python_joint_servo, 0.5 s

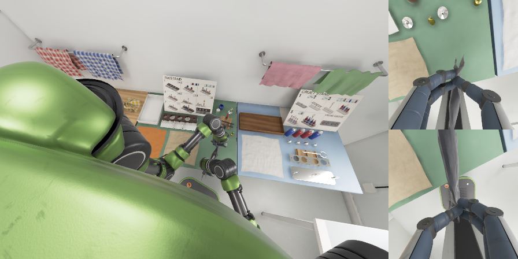R joints -50 -20 124 26 -73 140, 240 37 173, 0 0 -100, 0 -100 0, 0, tips 0 8 139, 12 16 145, -12 17 145. L joints -16 -4 109 38 -92 112, 421 46 173, 1 0 -100, 0 -100 0, 0, tips 0 7 141, 12 -2 144, -12 -2 144. Torso joints 773. Base. Head 30 63. Camera 85 23 960, 40 23 -89, 50 -87 0
right.servo_j([-0.875, -0.342, 2.158, 0.448, -1.278, 2.435])
right.gripper.move(0.000)
right.move_thumb(0.000, 0.008, 0.139)
right.move_index(0.012, 0.016, 0.145)
right.move_middle(-0.012, 0.017, 0.145)
left.servo_j([-0.284, -0.063, 1.910, 0.665, -1.600, 1.960])
left.gripper.move(0.000)
left.move_thumb(0.000, 0.007, 0.141)
left.move_index(0.012, -0.002, 0.144)
left.move_middle(-0.012, -0.002, 0.144)
torso.move(0.773)
base.move(0.000, 0.000, 0.000)
head.move(0.524, 1.094)

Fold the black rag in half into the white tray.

right.servo_j([-0.878, -0.341, 2.158, 0.446, -1.278, 2.439])
right.move_thumb(0.000, 0.024, 0.128)
right.move_index(0.012, -0.002, 0.138)
right.move_middle(-0.012, -0.001, 0.138)
left.servo_j([-0.281, -0.064, 1.911, 0.666, -1.601, 1.958])
left.move_thumb(0.000, -0.011, 0.131)
left.move_index(0.012, 0.013, 0.135)
left.move_middle(-0.012, 0.012, 0.136)
base.move(0.019, 0.093, 0.082)
